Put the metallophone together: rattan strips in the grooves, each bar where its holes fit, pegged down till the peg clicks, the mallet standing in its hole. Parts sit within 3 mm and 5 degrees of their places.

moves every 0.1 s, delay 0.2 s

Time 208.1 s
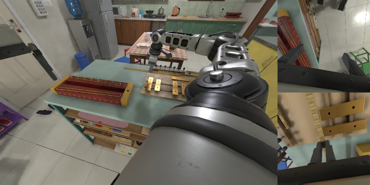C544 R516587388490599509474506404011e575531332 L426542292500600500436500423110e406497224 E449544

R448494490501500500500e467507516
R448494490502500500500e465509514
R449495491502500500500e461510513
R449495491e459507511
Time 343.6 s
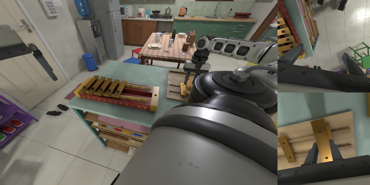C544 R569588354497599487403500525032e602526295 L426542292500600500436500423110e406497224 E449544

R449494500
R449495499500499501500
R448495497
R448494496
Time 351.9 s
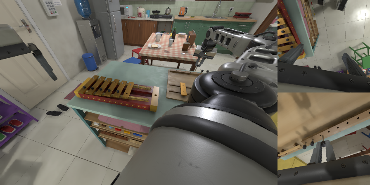C544 R603583400513596523413500550012e591528315 L426542292500600500436500423110e406497224 E449544

R453496476
R453496476
R453496476
R453496475
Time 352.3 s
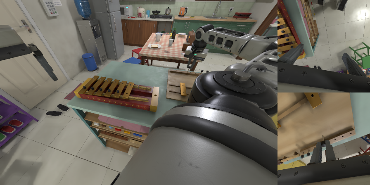C544 R583581389513596523413500549012e596528308 L426542292500600500436500423110e406497224 E449544

R453495475499499501500
R452496476
R452496476e493503512
R452496476e491504515
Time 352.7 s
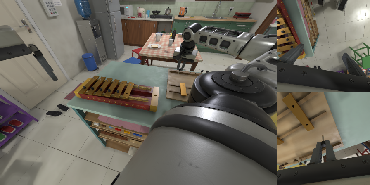C544 R562578379513596523413500548012e596527307 L426542292500600500436500423110e406497224 E449544

R453495476500499500500e489505518
R453495476
R453495476
R453496476
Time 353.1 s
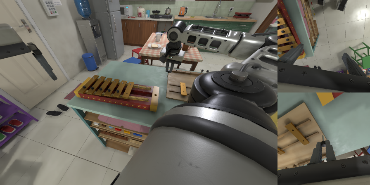C544 R541576368513596523412500548012e593528313 L426541292500600500436500423110e406497224 E449544

R454495476
R454495476499499501500
R454495476
R454495476500499500500
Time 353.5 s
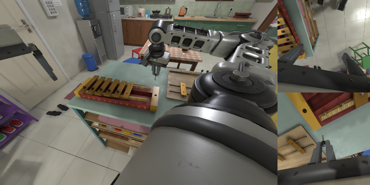C544 R520573357513596523412500548012e582529326 L426542292500600500436500423110e406497224 E449544

R453495476
R454497476
R457503478e452503518
R463509481e458502512
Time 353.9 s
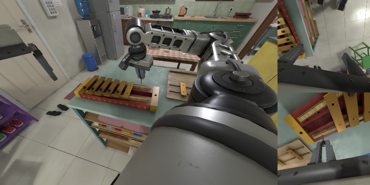C544 R499571347512596523411500546012e563531338 L426542292500600500436500423110e406497224 E449544

R477513488
R490515495
R497510499
hold
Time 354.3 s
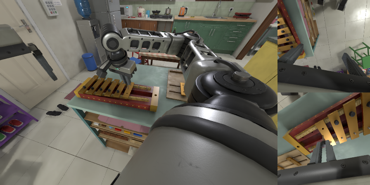C544 R484574339513596523411500546012e546533344 L426542292500600500436500423110e406497224 E449544

hold
R500500500
R500501499
R499504497500499500500
R497507496
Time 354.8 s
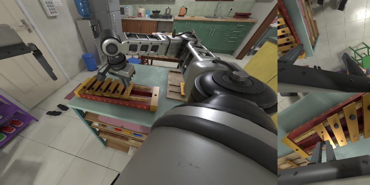C544 R483577338512597523411500546012e545533344 L426541292500600500436500423110e406497224 E449544

R498509497
R499510499
R500512500
R500514500
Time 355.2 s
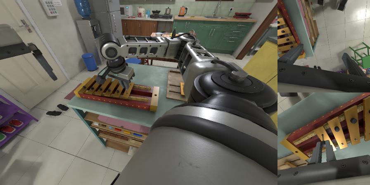C544 R482579337512597523411500546012e544535344 L426541292500600500436500423110e406497224 E449544

R500514500
R500515501
R500516501
R500517500
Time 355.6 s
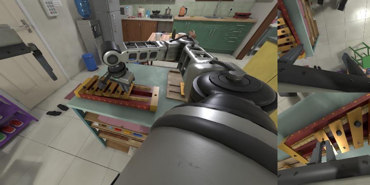C544 R482585337512596524411500546012e545536344 L426541292500600500436500423110e406497224 E449544

R500511500
hold
hold
hold
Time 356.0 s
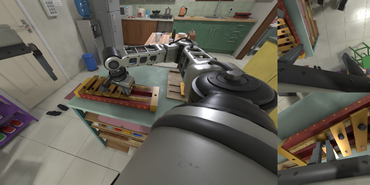C544 R482589337512596524411500546013e545538344 L426542292500600500436500423110e406497224 E449544

R499502500
R499501500499500500510
hold
R500500500
hold
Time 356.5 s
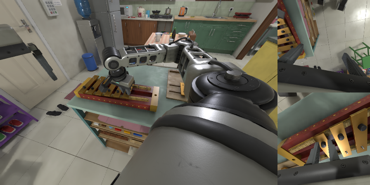C544 R482589337512596523411500546023e545538344 L426541292500600500436500423110e406497224 E449544

R500498500
R500492501
R503485501
R511483504499499501500
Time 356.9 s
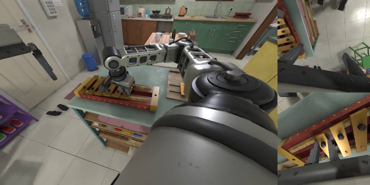C544 R482588337512597523411500546023e545538344 L426541292500600500436500423110e406497224 E449544

R521484507498498502518
R534492511496498502500
R543501515494497502500
R547505516494497502500
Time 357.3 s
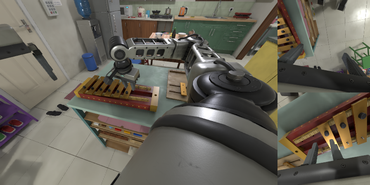C544 R489581339510597521410499544041e552535343 L426541292500600500436500423110e406497224 E449544

R548504515494497503500
R548503514494497502500
R549504514494497502500
R549504513494496502500e534492464
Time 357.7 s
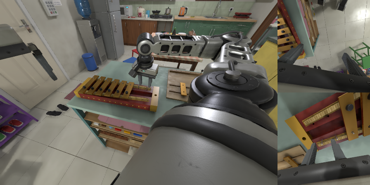C544 R510583346505599512408500540041e576530331 L426541292500600500436500423110e406497224 E449544

R549504512494496502500e529495465
R549504511494497502500e523496468
R549504511494497502500
R549504510494496502500
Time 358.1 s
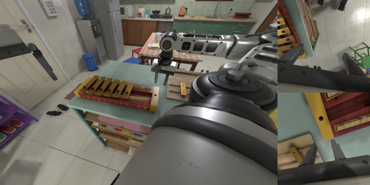C544 R532585352501600503406500535041e592526315 L426542292500600500436500423110e406497224 E449544

R548504509494496501500
R540503507495497501500
R530502505497498501500
R521501503498499500500
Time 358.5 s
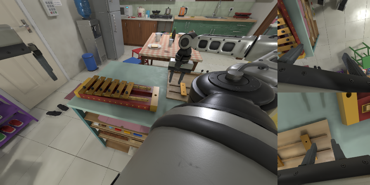C544 R553586356498600494405500530041e598524303 L426542292500600500436500423110e406497224 E449544

R516502502498499500500
R520506503497498500500
R526510504497498501500
R521513503498499501500e501506499
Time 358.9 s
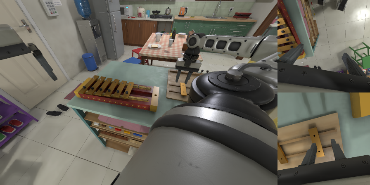C544 R563587357497599490404500528041e599523300 L426542292500600500436500423110e406497224 E449544

R511513502499500500500e500505501
R504509501
hold
hold
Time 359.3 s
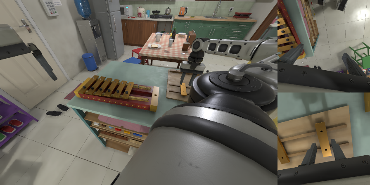C544 R570592358496599487404499527041e600524300 L426541292500600500436500423110e406497224 E449544

hold
R500505501
R500511501
R500518500
R500521500
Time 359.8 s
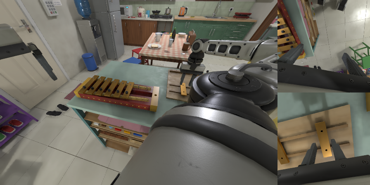C544 R570594358496599487404500527041e600524300 L426541292500600500436500423110e406497224 E449544

R500518501
R500512501
R500506500
hold
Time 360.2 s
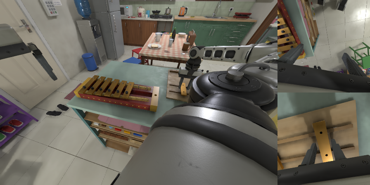C544 R570602359496599487404500527041e599525302 L426541292500600500436500423110e406497224 E449544

hold
R500500500500500500476
hold
hold
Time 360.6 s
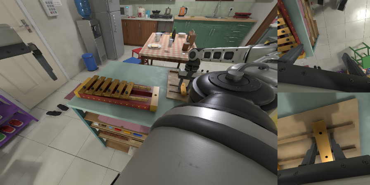C544 R570603359496599487404500527041e598525303 L426541292500600500436500423110e406497224 E449544

hold
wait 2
R500492500
R498483499
R488476497
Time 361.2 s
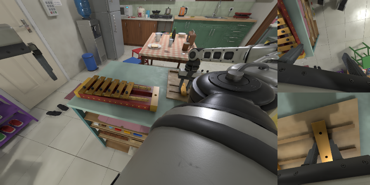C544 R570603359496599487404500527032e598525303 L426541292500600500436500423110e406497224 E449544

R476474495
R463479492500499500500e496502508
R453486489e494506513
R449488489500499500500
